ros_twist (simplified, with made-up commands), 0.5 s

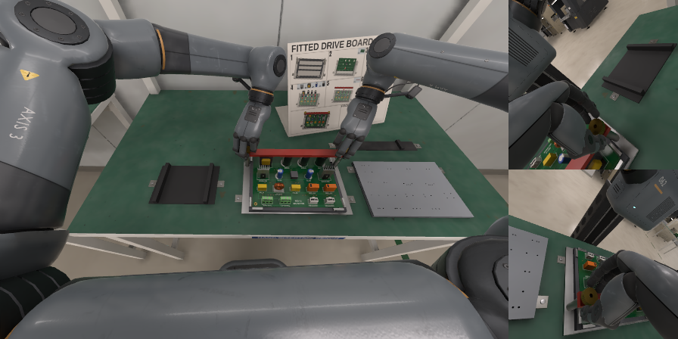R 445 -294 84, 1 1 -100, -83 55 0, 32, tips 16 23 123, 26 71 124, 6 70 124, -13 40 65. L 461 3 85, 1 0 -100, 90 -44 1, 29, tips 17 -24 123, 26 -70 125, 6 -70 124, -13 -40 62. Base. Head -3 56. Camera 121 -4 475, 56 -3 -83, -5 -100 0

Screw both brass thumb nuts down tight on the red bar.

right_twist: {linear: {x: -0.001, y: 0.001, z: -0.001}, angular: {x: -0.01, y: -0.01, z: 1.49}}
right_gripper: {position: 0.006}
right_thumb: {thumb_x: 0.002, thumb_y: 0.026, thumb_z: -0.006}
right_index: {index_x: -0.002, index_y: -0.018, index_z: -0.003}
right_middle: {middle_x: 0.000, middle_y: -0.018, middle_z: -0.004}
right_ring: {ring_x: 0.000, ring_y: 0.000, ring_z: 0.000}
left_twist: {linear: {x: 0.002, y: 0.001, z: -0.003}, angular: {x: -0.01, y: 0.00, z: 1.37}}
left_gripper: {position: 0.007}
left_thumb: {thumb_x: 0.001, thumb_y: -0.027, thumb_z: -0.006}
left_index: {index_x: -0.001, index_y: 0.017, index_z: -0.002}
left_middle: {middle_x: 0.000, middle_y: 0.016, middle_z: -0.003}
left_ring: {ring_x: 0.000, ring_y: 0.000, ring_z: 0.001}
cmd_vel: {linear: {x: 0.000, y: 0.000}, angular: {z: 0.000}}
head: {pan: 0.00, tilt: 0.00}
